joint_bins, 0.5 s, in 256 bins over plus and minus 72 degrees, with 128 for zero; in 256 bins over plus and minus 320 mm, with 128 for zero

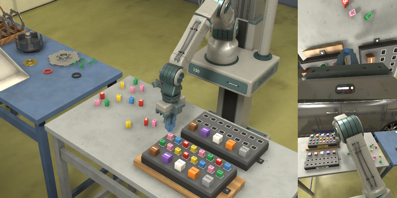R joints -22 46 -16 80 14 56 101, 652 128 80, 0 0 -100, -99 14 0, 16. Torso joints 426. Camera 1735 889 1107, -64 -51 -57, -62 78 0

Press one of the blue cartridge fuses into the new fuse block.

120 117 145 137 113 126 82 0 128
